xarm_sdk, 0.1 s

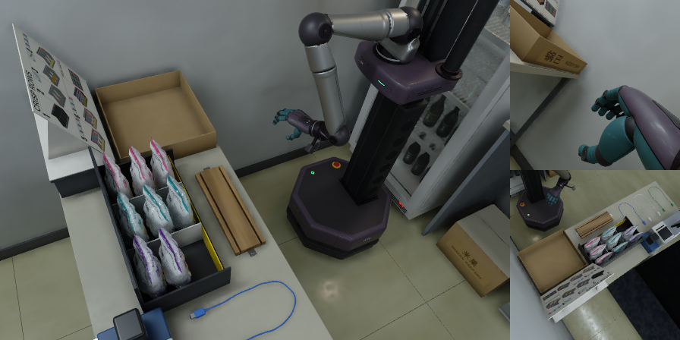R 443 -22 872, 20 -51 -83, 40 -73 55, 58, tips 15 10 124, 21 83 125, 4 84 125, -13 84 122, -28 86 109. Base. Camera 1046 840 1896, -32 -55 -77, -91 42 8
arm.set_servo_cartesian([443.0, -22.5, 872.2, 146.6, 3.1, 26.4])
arm.set_gripper_position(518)
arm.move_thumb(15.0, 10.0, 124.2)
arm.move_index(21.0, 83.3, 125.2)
arm.move_middle(3.9, 83.8, 125.3)
arm.move_ring(-13.0, 84.1, 121.9)
arm.move_little(-27.8, 86.1, 109.3)
base.move(0.0, 0.0, 0.0)

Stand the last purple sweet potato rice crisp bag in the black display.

arm.set_servo_cartesian([427.8, 20.1, 849.3, 145.1, 1.0, 16.1])
arm.set_gripper_position(531)
arm.move_thumb(15.0, 9.1, 124.2)
arm.move_index(21.0, 84.3, 125.2)
arm.move_middle(3.9, 84.1, 125.3)
arm.move_ring(-13.0, 83.5, 121.9)
arm.move_little(-27.8, 86.5, 109.3)
base.move(0.1, 0.0, 0.0)
